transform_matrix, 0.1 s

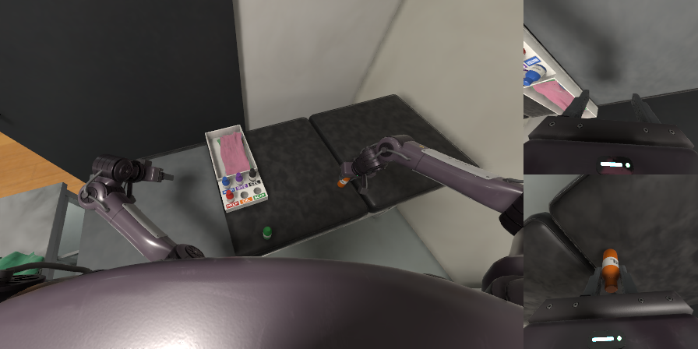R 532 -352 97, 26 -2 -97, 6 100 0, 31. L 482 388 174, 42 -4 -91, 9 100 0, 78. Base. Camera 124 0 779, 52 1 -85, 1 -100 0
right matrix: -0.965 0.059 0.257 0.532 0.056 0.998 -0.017 -0.352 -0.257 -0.002 -0.966 0.097; gripper: 0.031
left matrix: -0.904 0.086 0.419 0.482 0.078 0.996 -0.038 0.388 -0.420 -0.002 -0.907 0.174; gripper: 0.078
base: 0.000 0.000 0.000

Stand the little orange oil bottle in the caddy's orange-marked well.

right matrix: -0.966 0.033 0.256 0.529 0.031 0.999 -0.010 -0.333 -0.256 -0.001 -0.967 0.116; gripper: 0.028
left matrix: -0.904 0.086 0.419 0.481 0.077 0.996 -0.039 0.388 -0.420 -0.002 -0.907 0.174
